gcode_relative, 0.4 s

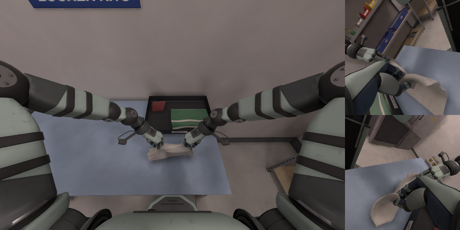R 365 -88 949, -3 0 -100, -26 97 1, 2, tips 12 28 105, 19 40 105, 3 46 105, -11 38 102. L 371 78 949, -2 0 -100, 26 97 -1, 3, tips 14 -33 103, 18 -50 106, 3 -47 105, -11 -43 102. Base. Head 0 50. Camera 131 0 1468, 64 0 -77, 0 -100 0

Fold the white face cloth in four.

T1 G91 G1 X-47.5 Y0.1 Z-44.7 A-0.3 B4.3 C-0.3 S0.0
T2 G91 G1 X-47.2 Y-0.3 Z-45.8 A-0.2 B4.4 C0.1 S0.0
